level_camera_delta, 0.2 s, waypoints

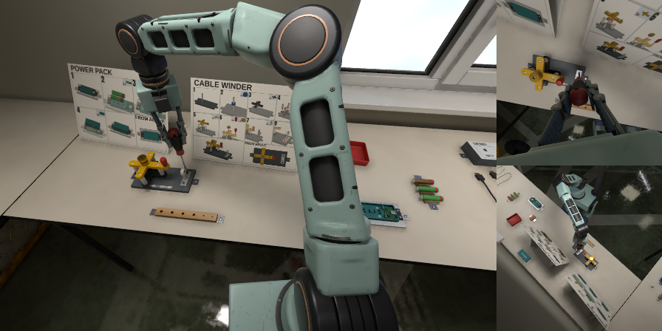R -223 437 483, 0 100 -1, 93 1 37, 30. Base. Camera 1427, 0 76 65, 100 0 0

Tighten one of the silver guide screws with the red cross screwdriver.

R499503500500560500471 B500500500
